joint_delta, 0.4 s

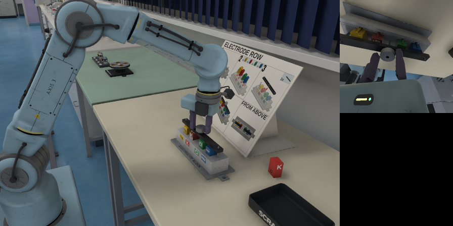R joints 18 24 6 94 -23 74 119, 548 -120 96, 0 0 -100, 48 -88 -1, 39. Torso joints 384. Base. Camera 153 -728 484, 38 82 -43, 91 -42 -1

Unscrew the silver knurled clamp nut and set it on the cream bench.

R446483420528543483903500 B500500500
